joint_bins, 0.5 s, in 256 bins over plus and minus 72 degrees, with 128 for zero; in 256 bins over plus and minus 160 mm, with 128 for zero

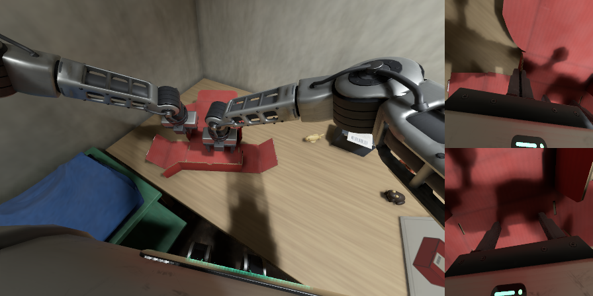R joints 89 -8 -120 71 -93 58 -103, 463 84 16, 21 2 -98, 11 -99 0, 80. L joints 98 45 -124 105 -118 54 -100, 501 223 58, 39 5 -92, 12 -99 0, 2. Torso joints 414. Base. Head 10 52. Camera 112 13 480, 61 11 -79, 18 -98 0

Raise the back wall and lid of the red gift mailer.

128 128 128 128 128 128 127 185 126 132 126 140 118 131 138 7 128 128 128 128 128 128
